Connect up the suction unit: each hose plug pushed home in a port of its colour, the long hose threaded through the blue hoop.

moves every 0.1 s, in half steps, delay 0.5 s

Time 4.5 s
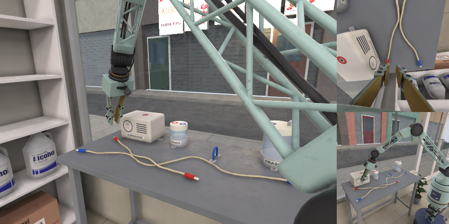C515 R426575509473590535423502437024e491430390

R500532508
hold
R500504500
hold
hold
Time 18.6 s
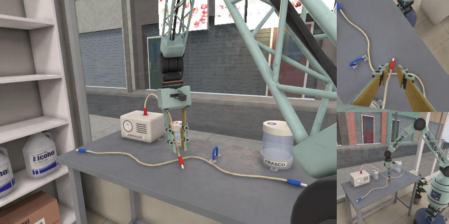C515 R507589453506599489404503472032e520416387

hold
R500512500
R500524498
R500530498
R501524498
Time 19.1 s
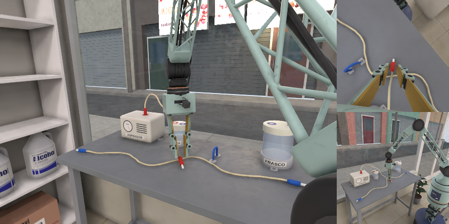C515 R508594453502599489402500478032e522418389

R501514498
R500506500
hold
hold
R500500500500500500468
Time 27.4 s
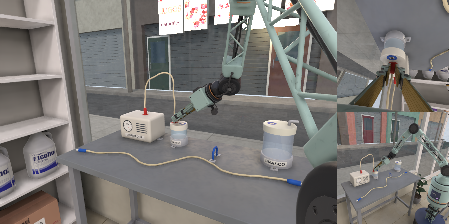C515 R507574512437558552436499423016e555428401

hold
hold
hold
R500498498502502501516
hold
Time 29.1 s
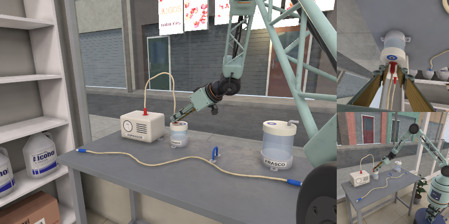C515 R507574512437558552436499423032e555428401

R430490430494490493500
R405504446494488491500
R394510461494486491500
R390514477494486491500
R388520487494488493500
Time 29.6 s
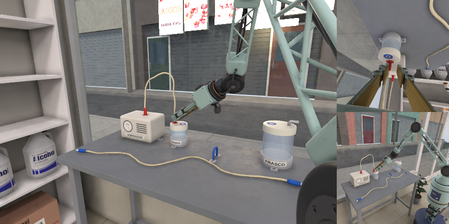C515 R509570504437557552436500423032e556422395

R388520494496488493500
R388522498496488493500
R391522499496488493500
R391520499496490493500
R391520501496490493500
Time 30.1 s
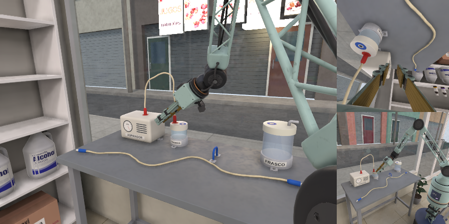C515 R486570491437564544443501418032e541416390

R391522501497490495500
R391522501497490495500
R389522502497490495500
R389522502496490493500
R391522501498490492500
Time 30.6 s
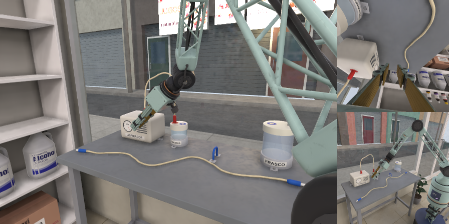C515 R457575490438570535452502412032e523421392

R391522501499490494500
R389526502499490494500
R396532502497490495500
R404534502499490494500
R422540502499492496500
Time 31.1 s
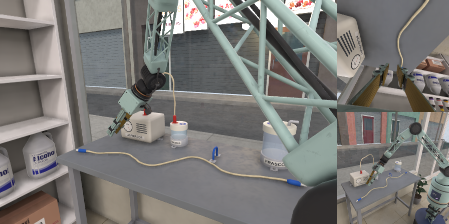C515 R428581490440576526460501408032e505428394

R442544499500494498500
R471536501500496500500
R492526500
R500510502
R502504501
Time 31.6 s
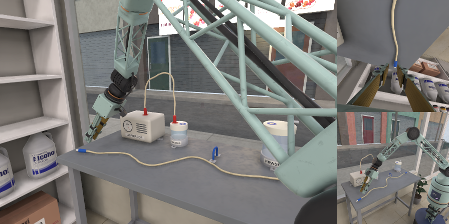C515 R401589490444581518470500405032e487440397

hold
hold
R496512501
R494524501
R492530502498500499500
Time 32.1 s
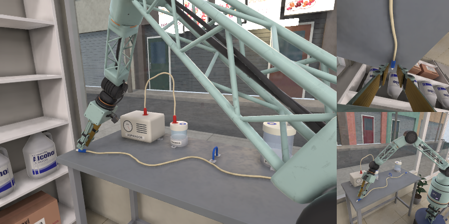C515 R393597490445582516473500404032e481447400

R494522501
R496510501
hold
R500500500
hold
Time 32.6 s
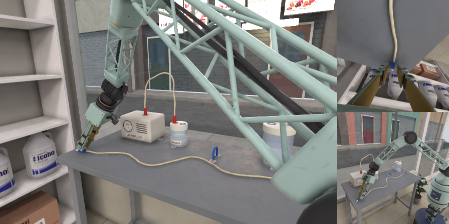C515 R393599490445582516473500404032e480449401

R500500500500500500468
R500500500
hold
hold
hold
hold
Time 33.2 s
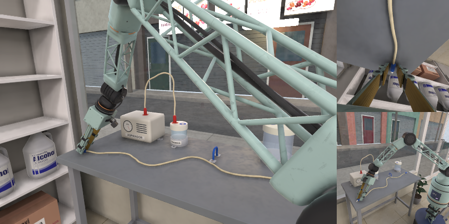C515 R392602490445582515473500404032e479452402

hold
hold
R504494501
R511486502498502500500
R519470502493510504500
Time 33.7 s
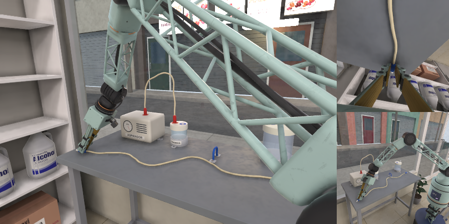C515 R392602490445582515473500404016e479452402

R525458502483518508500
R531448503478522509500
R536446504474524510500
R536446504472526511500
R536444504472528511500
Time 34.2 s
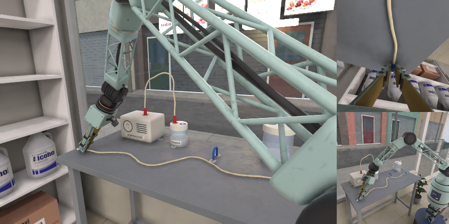C515 R393601490445582515471499404016e480451402

R538448503472528511500
R540448503474528512500
R543450500474528512500
R545454500474526512500
R549456499472526513500
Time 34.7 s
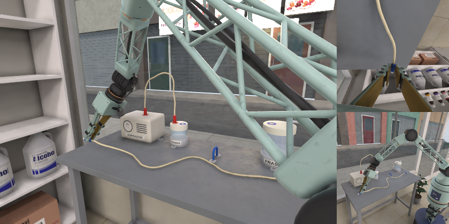C515 R402587491441580511452476416016e488443400

R551458498472526511500
R552462496472528511500
R556466495472528511500
R558470492474528512500
R560474492474526512500
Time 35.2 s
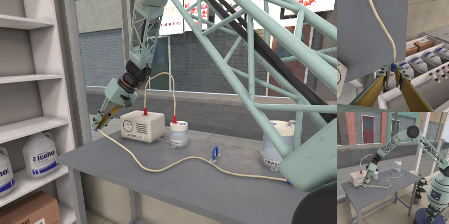C515 R413574491435576509436453439016e499435399

R559476490472526511500
R562482492472526511500
R561486490472526511500
R565488487474528510500
R565492487474528510500
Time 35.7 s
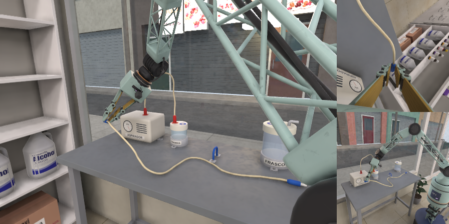C515 R427565490430571509430435470016e510429397

R563496487472526511500
R563496487472526511500
R565494487472526511500
R565494487474528510500
R565496487474526510500
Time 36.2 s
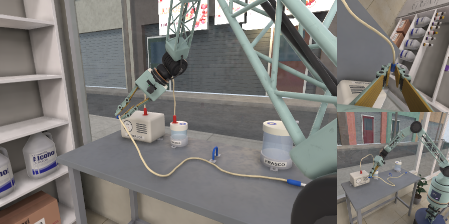C515 R443561488426566512434425505016e522424395

R563498487474526510500
R566498491472528511500
R566496491472528511500
R564496493474526510500
R565498497474526510500
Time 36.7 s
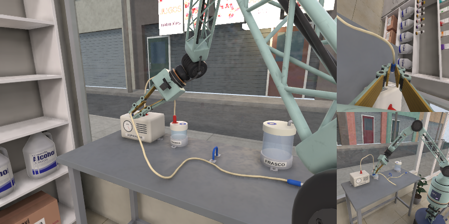C515 R460559485423561516448424538016e533420393

R564500501474528510500
R565502505474528510500
R564500510474528510500
R563502516474528510500
R562502520474528510500
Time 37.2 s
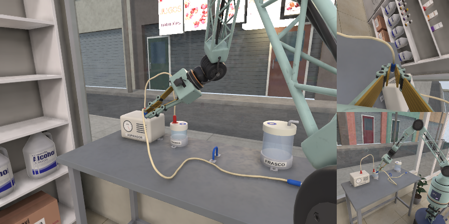C515 R477558482421558522469432567016e543417391

R560506529474528510500
R555506534474528510500
R550508539474528510500
R547508542476530512500
R548510548476532510500
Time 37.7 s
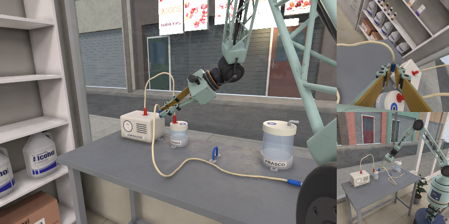C515 R494559485422556528495449586016e553417390

R546512547474530510500
R542514546474530510500
R541518542476530510500
R533522533480528509500
R524524525483524508500
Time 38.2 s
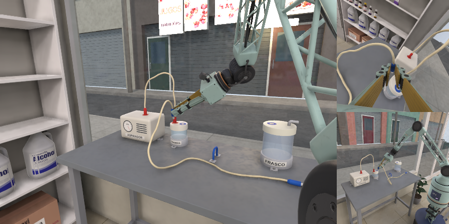C515 R508560495424556534521472594016e561421393

R511520514491516504500
R503516503496508501500
hold
hold
R500500500
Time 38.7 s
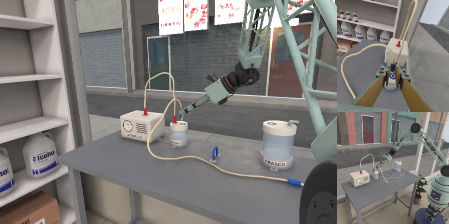C515 R518565506428557539545497589016e565426397

hold
hold
hold
hold
R501506498499500502500
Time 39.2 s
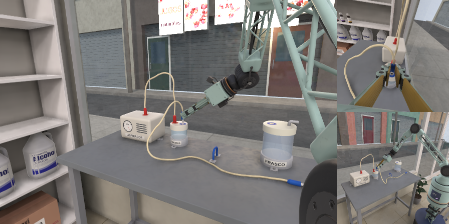C515 R519568507429558541550500587016e566427399

R501510498499500504500
R500514500
R497512503
R499514502
R500514500
R500512500
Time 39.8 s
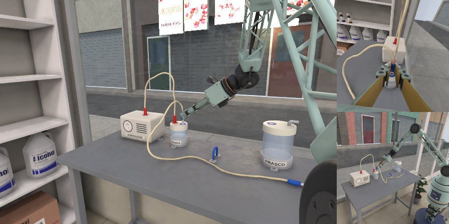C515 R519568506429558541550500587016e566428399

hold
hold
hold
R498516500
R498526500497500497500
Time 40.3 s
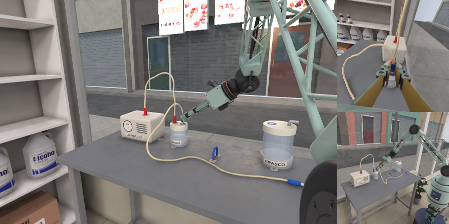C515 R518571507428556541550501587016e567430401

R496530501
R496530501497500495500
R496530501
R496526501
R495528503494500493500
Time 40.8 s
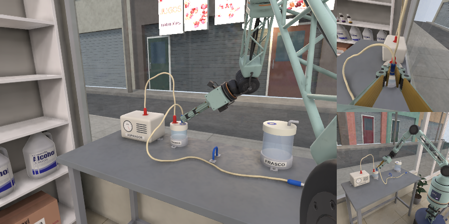C515 R518573507428556541550501587016e567431402

hold
hold
R498518500497500497500
R500508500498500499500
R500500498500500498500
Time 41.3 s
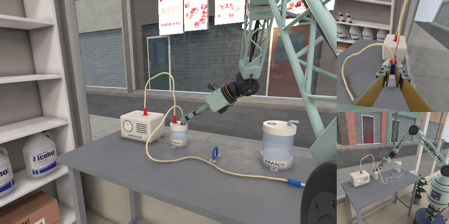C515 R518574507428556541550501587016e567432403

R500496498500500498500
hold
hold
R500496498500500502516
hold
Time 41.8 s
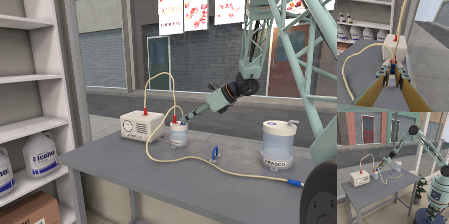C515 R519574507428556540550501587016e567432403

hold
hold
hold
hold
R509494496
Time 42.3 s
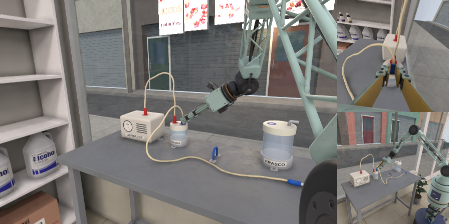C515 R518574507428557541550501587023e567432402

R521490485
R541486464499500496500
R557490445496498493500
R565496429492496485500
R567508420489494478500
R566512414485492473500
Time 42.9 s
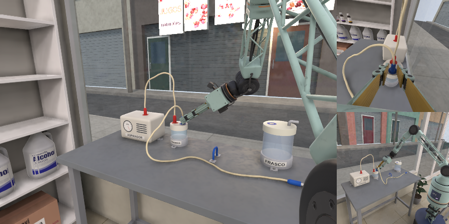C515 R519574506428557541550501587032e567431402

R566516414484492469500
R566522413482492469500
R563522411482494469500
R564524413482494469500
R561522411484492469500
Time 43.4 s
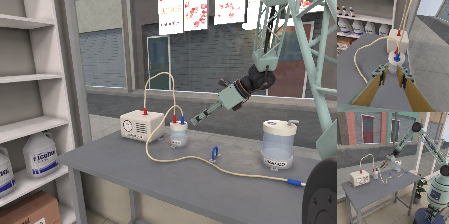C515 R533572492433564538549499587032e573423393

R564524413484492469500
R564522413482492469500
R562522413482492467500
R564524413482494467500
R561526411482494467500
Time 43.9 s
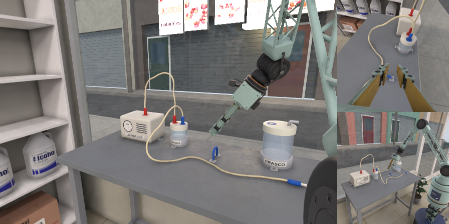C515 R550577470449582527544498590032e574412381

R562530413482494467500
R558536416484492467500
R556542423484494469500
R543546440485494473500
R528546461486496477500
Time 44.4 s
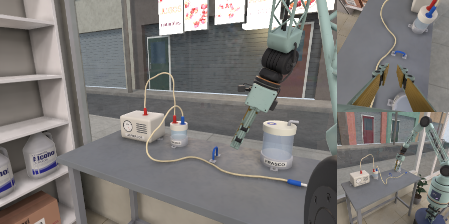C515 R566583447470594515538497592032e573405372

R514540482490498482500
R504530493
hold
hold
R500500500
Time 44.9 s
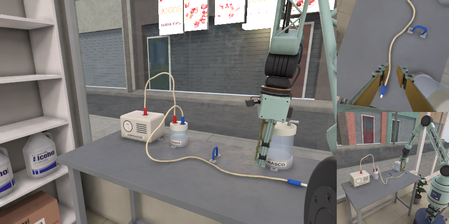C515 R581592428492600504533499594032e572404370

hold
hold
hold
R500512500
R500526498
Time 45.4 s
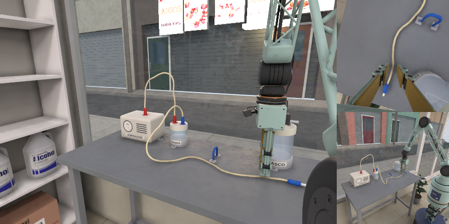C515 R583598425500600500532500595032e570407376

R500530498500498500500
R500522498
R500512500
R500506500
hold
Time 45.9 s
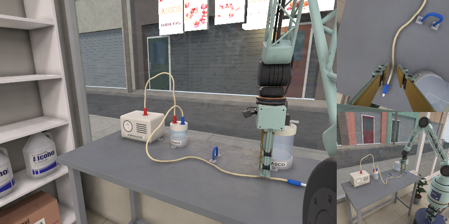C515 R583600425500600500532500595032e570408376

hold
R500502500500500500490
R500502500500500500490
R500502500500500500490
R500502500500500500476
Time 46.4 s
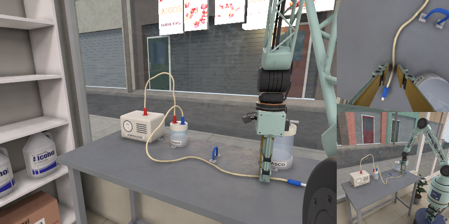C515 R583604425500600500532500595032e571411380

hold
R500500500
hold
hold
hold
hold
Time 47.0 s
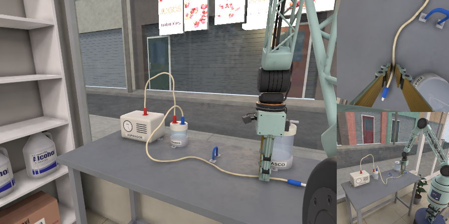C515 R583604425500600500532500595013e571411380

R495490503
R490476509
R476452518
R463438527
R447430537498498500500
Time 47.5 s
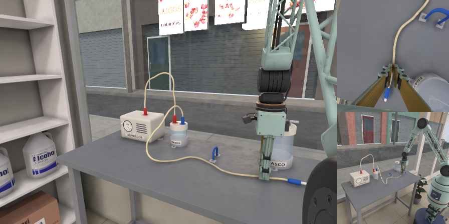C515 R583604425500600500532500595007e571411380

R437436546
R426446552499496502500
R418460554500496502500
R415474557
R413486560502498501500
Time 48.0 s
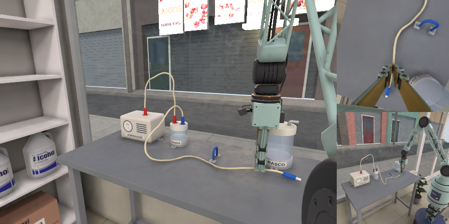C515 R578595428500600500532500595007e566406375

R411496560
R409502559501496504500
R411506558
R411508560
R410510561503498503500
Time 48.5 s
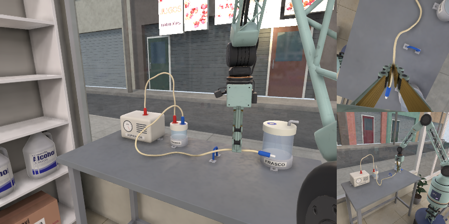C515 R559583441502600499529500596007e552403372

R411512560503496503500
R413516560
R418522561503496503500
R426538563
R438550560
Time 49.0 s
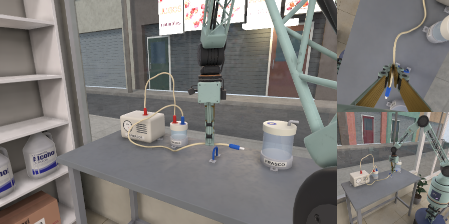C515 R536582455501600498527501596007e539408380

R465558545505498503500
R490556529
R506544515
R508528508
R505512503
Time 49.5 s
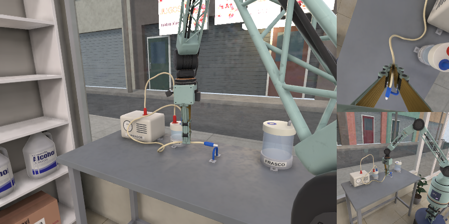C515 R514587471501600498524502597007e527419391

hold
hold
hold
hold
hold
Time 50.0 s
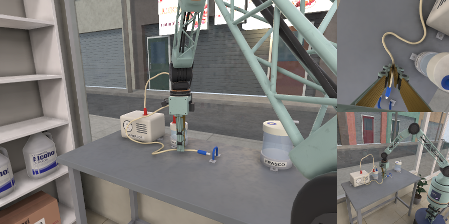C515 R510599478500600500523500597007e524428399

R512502499500504500500
R526502496500508500500
R550502492500512500500
R567500488500514500500
R582504483500516500500
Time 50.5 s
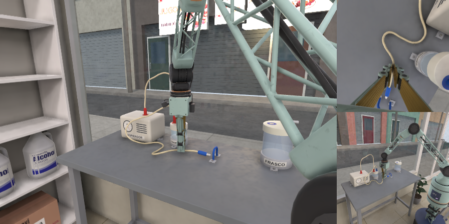C515 R510600478500600500523500597007e524428399

R585506478500518500500
R580510473500518498500
R572512473500516498500
R552512477499510496500
R533508484497506497500
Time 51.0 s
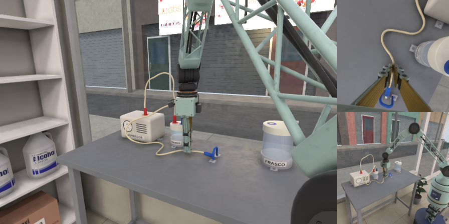C515 R519600477500600500530500595007e529427399

R515504492
hold
hold
hold
hold
